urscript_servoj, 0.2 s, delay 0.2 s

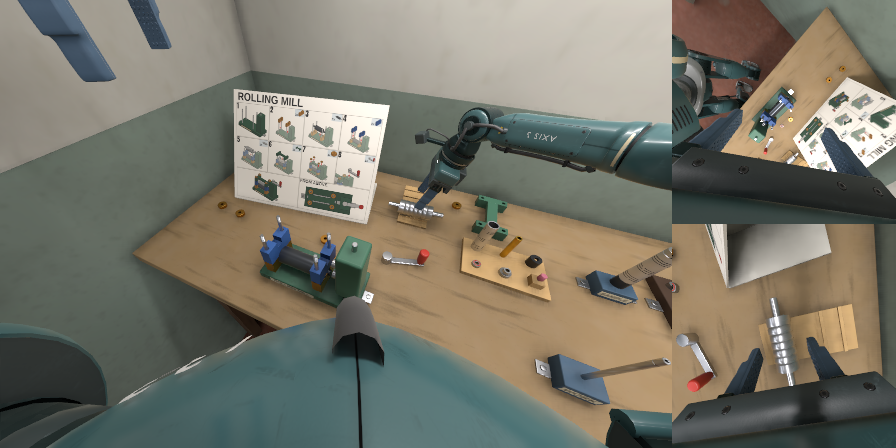R joints 95 37 -108 73 -71 65 -42, 578 -192 76, 8 26 -96, 96 -28 1, 62. L joints 157 41 -120 95 -42 105 -33, 360 218 427, 0 0 -100, 98 18 0, 110. Torso joints 406. Base. Head 4 48. Camera 108 5 472, 67 5 -74, 7 -100 0
servoj([1.6632, 0.6407, -1.8795, 1.2823, -1.2429, 1.1358, -0.7364]) # right
rq_move(112) # right
servoj([2.7373, 0.7114, -2.1006, 1.6580, -0.7270, 1.8355, -0.5696]) # left
rq_move(0) # left
set_torso([0.406])
set_base([0.000, 0.000, 0.0000])
set_head([0.0682, 0.8390])

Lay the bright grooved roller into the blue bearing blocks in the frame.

servoj([1.6353, 0.6337, -1.8824, 1.2798, -1.2531, 1.1052, -0.7305]) # right
set_head([0.0678, 0.8368])
